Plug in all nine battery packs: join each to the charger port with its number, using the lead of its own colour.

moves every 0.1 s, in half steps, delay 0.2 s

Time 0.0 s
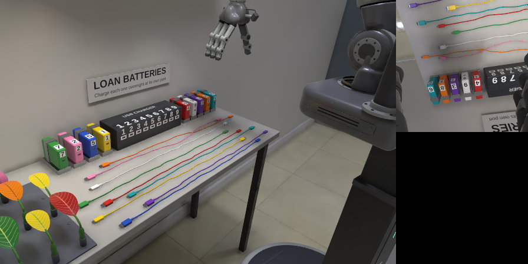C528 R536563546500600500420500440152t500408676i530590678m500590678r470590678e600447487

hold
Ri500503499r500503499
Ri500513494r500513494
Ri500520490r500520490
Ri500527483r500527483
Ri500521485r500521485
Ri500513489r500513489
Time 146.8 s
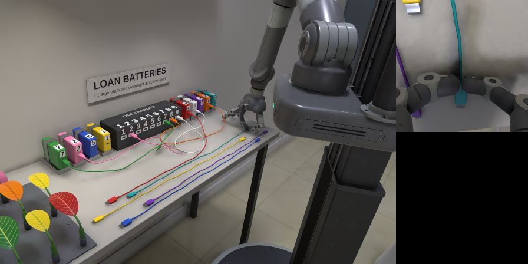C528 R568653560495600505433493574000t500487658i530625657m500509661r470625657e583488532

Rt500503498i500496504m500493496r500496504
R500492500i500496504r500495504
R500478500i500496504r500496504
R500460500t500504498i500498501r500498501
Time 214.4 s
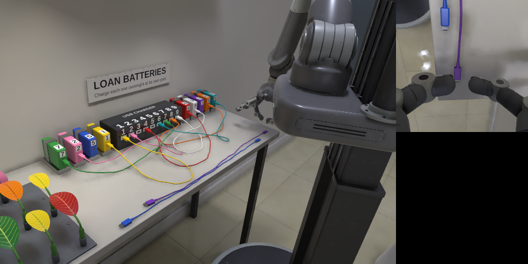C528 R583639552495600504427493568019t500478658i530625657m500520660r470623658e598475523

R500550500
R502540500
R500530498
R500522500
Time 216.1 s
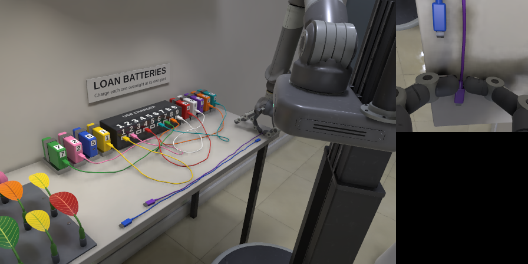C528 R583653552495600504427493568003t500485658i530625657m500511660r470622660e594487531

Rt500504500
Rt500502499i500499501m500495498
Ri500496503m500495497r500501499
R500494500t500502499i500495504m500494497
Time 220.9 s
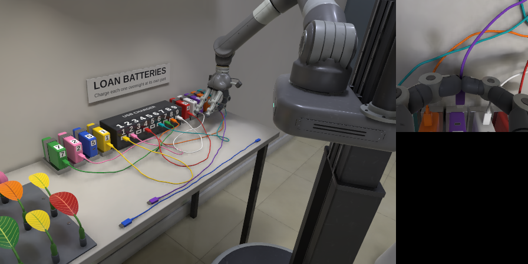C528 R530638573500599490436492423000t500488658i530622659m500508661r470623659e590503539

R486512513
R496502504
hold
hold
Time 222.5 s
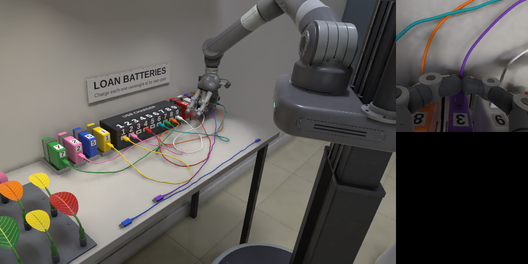C528 R522641580501600490440493420000t500487658i530622659m500508661r470623659e583511541

Rr500508493
hold
hold
R488496504500496500500r500500499
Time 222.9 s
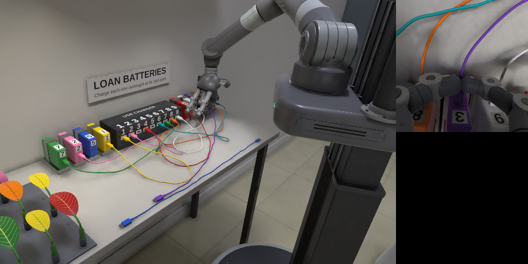C528 R521641581501600491441493419000t500487658i530622659m500508661r470627654e582511541

R486496507500492500500r500499501
hold
R484498507
Re502510502
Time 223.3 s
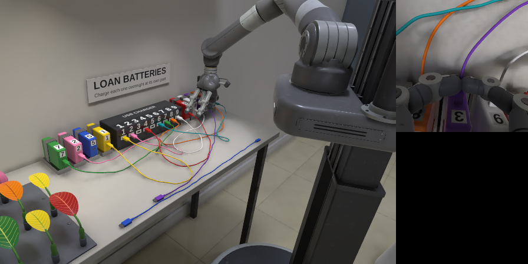C528 R521641581502600491444493418000t500487658i530623659m500508661r470628653e582511541

hold
R490498502500502502500
R494498500500504502500
R500500498500504502500
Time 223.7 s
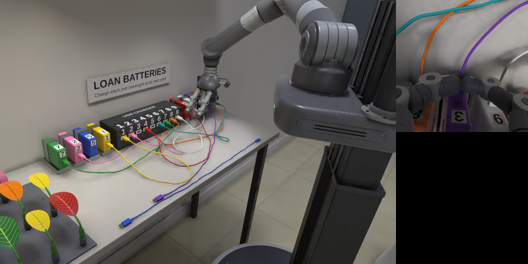C528 R521641581501600491443493418000t500487659i530623659m500508661r470628654e583512541

R502498496500504500500
R502498494
R504500496500500500500
Rr500498502
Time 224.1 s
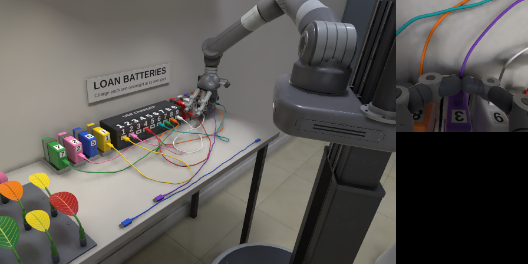C528 R521641580501600491440493420000t500487659i530623659m500508661r470628654e583511541

Rr500496504
Rt500498499m500505499r500498503
R502500498t500492499m500512499r500498502
R500500500t500491499m500514499r500498502
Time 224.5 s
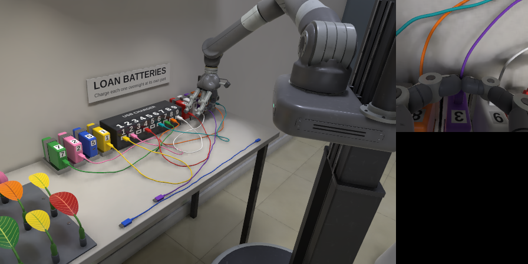C528 R521641580500600491440493420000t500487658i530623659m500508660r470626656e584511541

R498500502t500494500m500508500r500499501
R498496500m500501500r500501498
R504480494m500498501
R511462486r500502498
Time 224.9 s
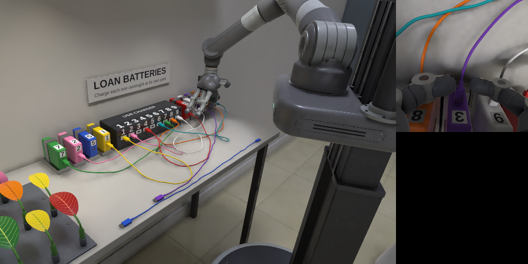C528 R521641580500600491441493420016t500480657i530623659m500519659r470623658e584511541

R513450463500494500500t500501500r500503497
R506448440500488500500r500503497
R491466418500480500500r500505496
R478488403500472500500e495466486
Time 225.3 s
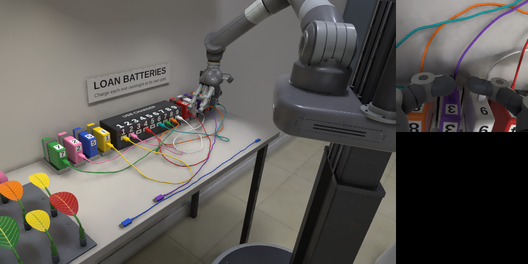C528 R523631573501600492444493417014t500480657i530623659m500518660r470621661e587500537

R472500397498470500500
R470500395498470500500r500503497
R470500395500470502500
R472500395500470502500e474480489
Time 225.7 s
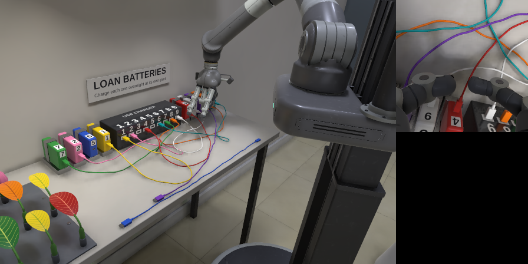C528 R518630551502600492464493407014t500480657i530623659m500518660r470624658e584492534

R472500395498470500500e470486491
R472500397498472500500e462488489
R472500395500472502500e457488488
R472500395500470502500e453490488
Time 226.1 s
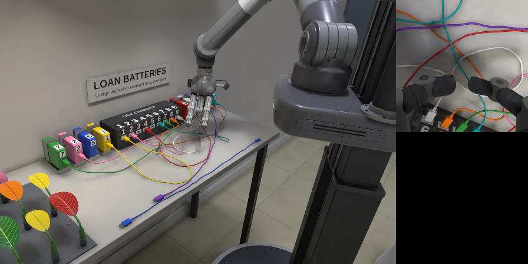C528 R512630528503600493485493401014t500480657i530623659m500518660r470622659e576488531

R472498397498470502500e447492486
R472500397498470500500e443494486
R472500395498470500500e439500484
R472500395498470502500e437502482
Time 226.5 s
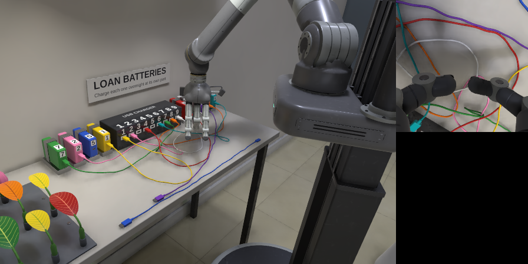C528 R505630504504600494509493401014t500480657i530623659m500518660r470622659e564485528

R472500397500470502500e433502479
R472500395500472502500e431506475
R472500395498472500500e431510473
R472498397498470500500e429512469
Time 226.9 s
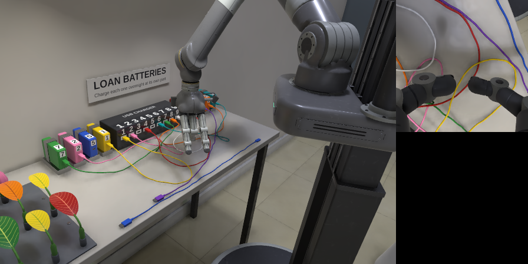C528 R499630481504600495531494405014t500480657i530623659m500518660r470622659e549486523

R472498397498470502500e427514465
R472500395498470502500e426516461
R472500397498470502500e428520457
R470500399498472502500e430522453
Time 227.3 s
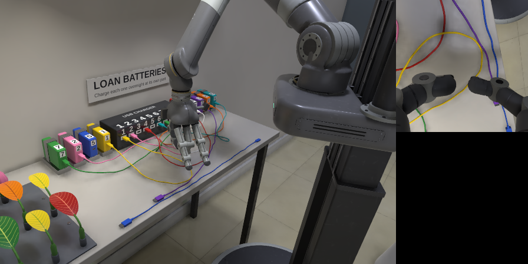C528 R493630458505600495552493415014t500480657i530623659m500518660r470622659e533489515

R472506403498472500500e432526453
R477516413500474500500e436532454
R486526443498484502500
R493532472498494502500
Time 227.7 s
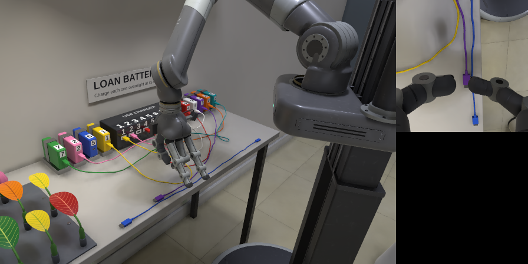C528 R488631439505600495567493426014t500480657i530623659m500518660r470622659e521493506

R500522492
hold
hold
hold
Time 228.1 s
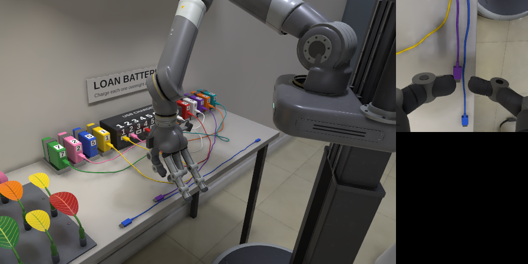C528 R487636433505600495571493430014t500480657i530623659m500518660r470622659e513499501

hold
hold
R494510506500494500500t500496501m500504500
R488522512500488500500
R488540510500490500500t500496500e488538508
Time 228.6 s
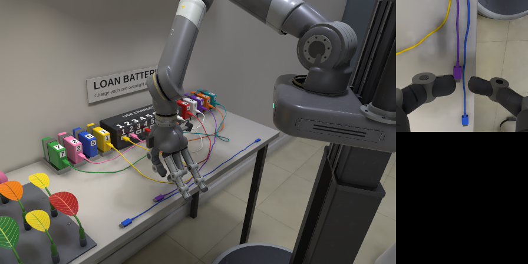C528 R486636433505600495571493430014t500480658i530623659m500518660r470622659e513499502

R494552506500494500500e482548505
R498552504500496500500e482544499
R500546502e484538495
R500536500e488526494
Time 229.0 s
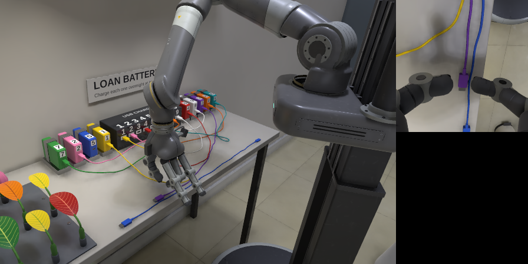C528 R485645435506600495576493435022t500476658i530623659m500521660r470622659e510508503

R500526500e492518496
R500512500e496512498
R500504500e500506502
hold
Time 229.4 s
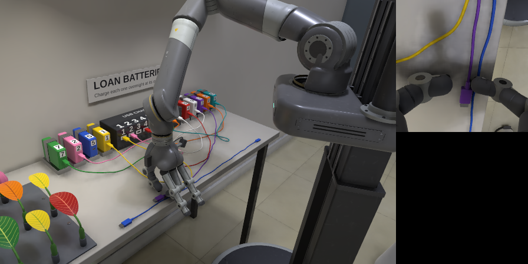C528 R484653435505600495576493435022t500476657i530623659m500522660r470622659e508513502

hold
Rt500505501i500502498m500496500r500502498
Rt500506501m500495500
Rm500495500
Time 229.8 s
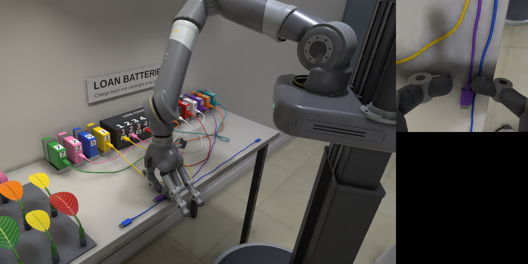C528 R484653435505600495576493436021t500477657i530622659m500521660r470622659e508513502

Rt500504500m500495500r500503497
Rm500495500
Rt500503500m500495500
Rt500503500m500495500
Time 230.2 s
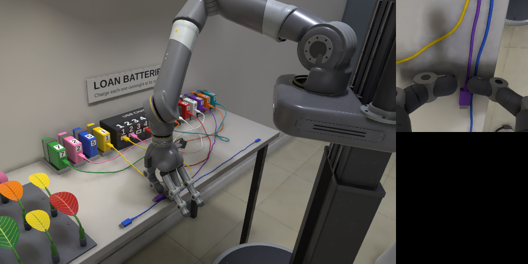C528 R484653435505600495576493436009t500483658i530622660m500515660r470621660e508513502

Rt500504500m500495500
Rt500504500m500495500
Rt500504500m500496500
R500498500t500504500m500496501
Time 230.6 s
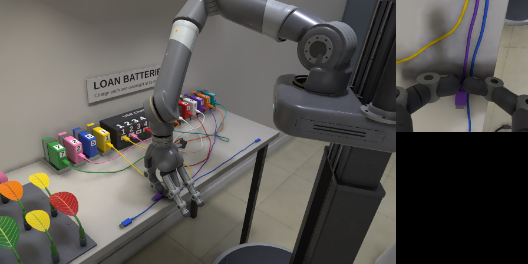C528 R485653435505600495576493436000t500486658i530622660m500510660r470621661e508513502

R498488500t500499500m500500501
R498474500t500503498i500502498m500494497r500503498
R500456500t500504497i500500499m500493496r500501499
R502444500t500505497i500499500m500493496r500499500e518458505
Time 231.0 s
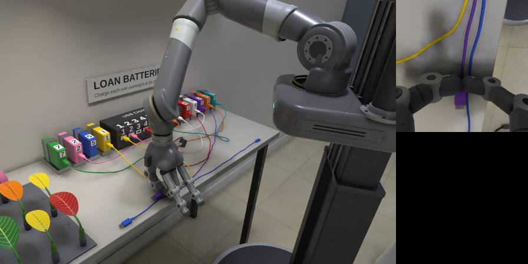C528 R484650435505600495576493436000t500488658i530621660m500508660r470621660e509511502

R502438502m500493496r500497502e522456505
R500438500t500505497i500502498m500492495r500495504e524456505
R500450500t500506497i500503497m500491495r500495504
R500464500m500490494
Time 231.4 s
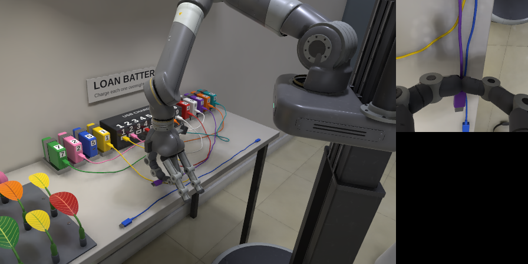C528 R484637436505600495576493436000t500488658i530615665m500508660r470619662e514500503

R500482500t500507496i500504497r500497502
Rm500489493
hold
Rt500508495i500501499m500487492r500498501
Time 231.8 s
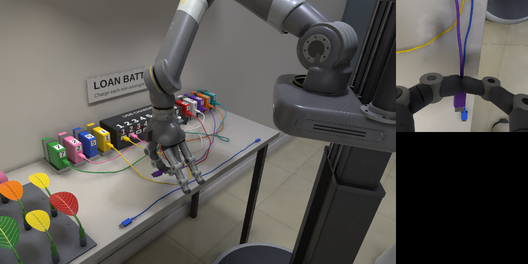C528 R484632435505600495576493436000t500488658i530616664m500508660r470614665e516497503

hold
Rt500509494m500486491r500498501
Ri500506495r500506496
Ri500509492r500512491
Rr500512491
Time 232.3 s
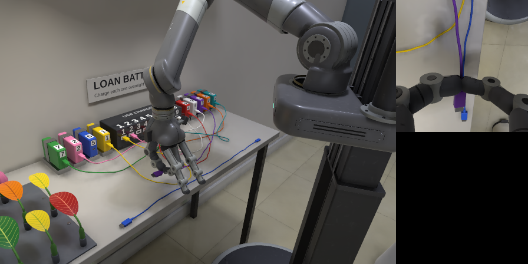C528 R484632435505600495576493436000t500489658i530617663m500508660r470612666e516497503

Rr500508493
hold
hold
hold
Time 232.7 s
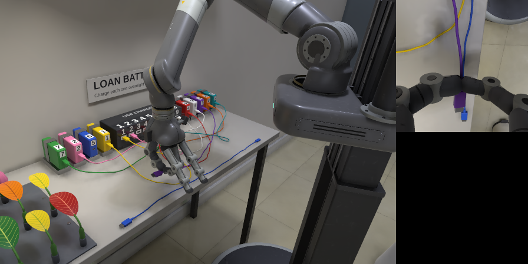C528 R484632435505600495576493436000t500489658i530626656m500508660r470625657e516497503

hold
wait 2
R497500514500510500500
R493500530502522500500
R488498549502534498500e521492519
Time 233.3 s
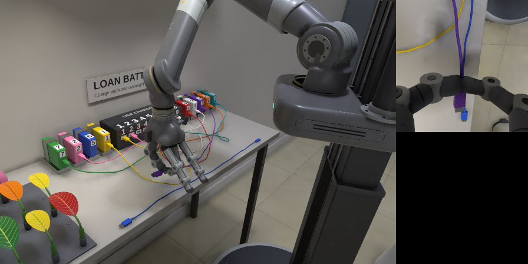C528 R484632436505600495574493433000t500489658i530626656m500508660r470626655e516496504

R486500561500542498500e529492527
R485502569500548498500e531488527
R483500573502552498500e531488525
R483498573502552498500
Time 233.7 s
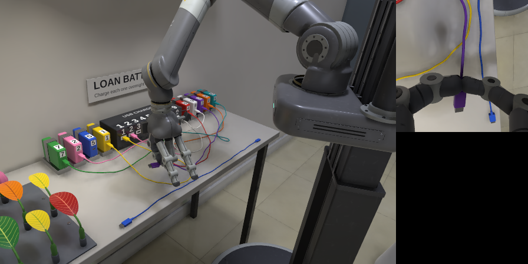C528 R481632449505600494550493414000t500489658i530626656m500508660r470626655e522494508

R483500573502552500500
R483500573500552500500
R483500573500550498500e525496519
R481500573500550498500e525500521
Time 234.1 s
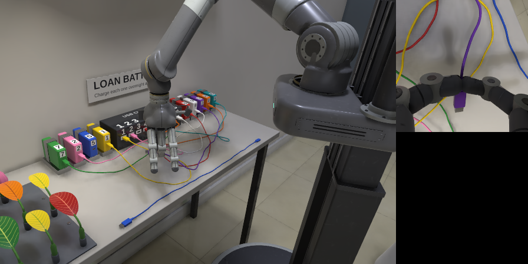C528 R477632465503600493512493401000t500489658i530626656m500508660r470626655e528491512

R483500573500552498500e521500515
R483500573500552498500e519498513
R483500573500550498500e516500511
R483502573500550498500e514504511
